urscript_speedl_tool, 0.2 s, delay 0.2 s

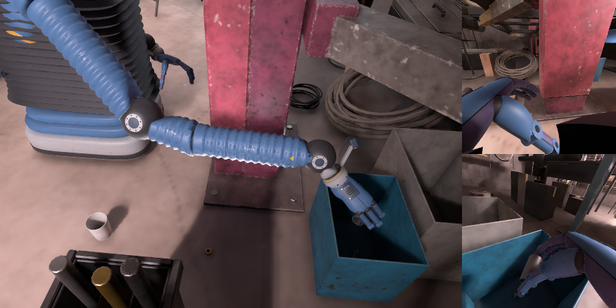R 385 722 489, 51 85 17, 42 -7 -91, 59, tips 15 0 143, 23 73 143, 6 75 142, -11 74 137. L -245 745 1161, 21 69 -69, -98 16 -13, 116, tips 15 27 139, 23 -111 142, 6 -111 142, -11 -112 137. Camera 1011, 0 72 70, 100 0 0

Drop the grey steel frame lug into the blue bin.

speedl(in_tool([-0.016, 0.013, 0.081, -0.02, 0.01, 0.08]), a=5) # right
rq_move(158) # right
set_thumb([0.000, 0.000, 0.000]) # right
set_index([0.000, 0.000, 0.000]) # right
set_middle([0.000, 0.000, 0.000]) # right
set_ring([0.000, 0.000, 0.000]) # right
speedl(in_tool([0.001, 0.000, 0.001, 0.00, 0.00, 0.00]), a=5) # left
rq_move(0) # left
set_thumb([0.000, 0.000, 0.000]) # left
set_index([0.000, 0.000, 0.000]) # left
set_middle([0.000, 0.000, 0.000]) # left
set_ring([0.000, 0.000, 0.000]) # left
